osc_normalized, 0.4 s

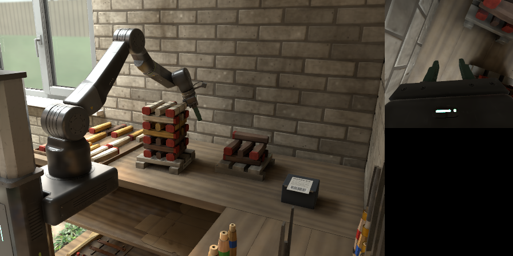R 769 -149 191, 20 -33 -92, -86 -52 0, 47. Base. Camera -689 -893 625, 84 45 -29, 48 -88 1

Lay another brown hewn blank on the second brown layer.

[0.018, 0.591, -0.090, -0.023, -0.003, 0.272, 0.14, 0.000, 0.000, 0.000]
